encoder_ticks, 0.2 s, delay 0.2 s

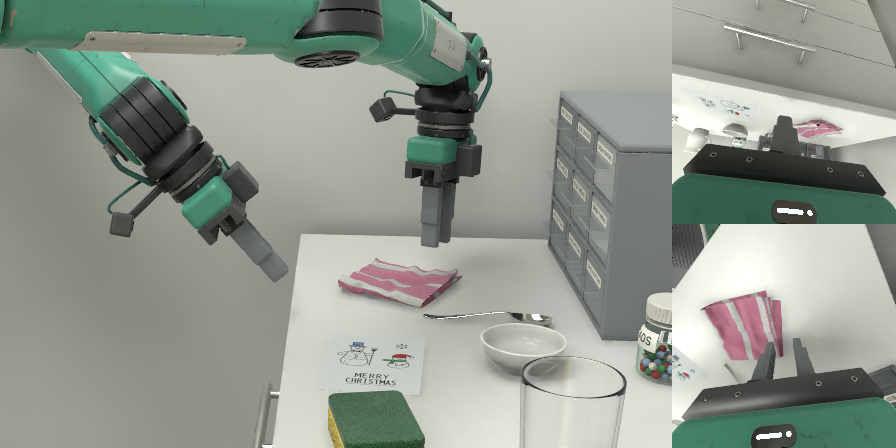R joints 87 15 -109 41 103 -80 97, 782 -215 50, -8 -4 -100, 95 30 -9, 26. L joints 83 2 -108 98 -141 56 -104, 538 -195 57, 48 -43 -76, 67 74 0, 0. Torso joints 624. Camera -222 -1051 440, 68 68 -28, 71 -70 2
3034,2219,809,2510,3219,1138,3148,26,2994,2074,817,3168,440,2684,860,0,624

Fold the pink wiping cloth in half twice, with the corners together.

3035,2260,804,2596,3201,1172,3193,23,2994,2074,817,3168,440,2684,860,0,624
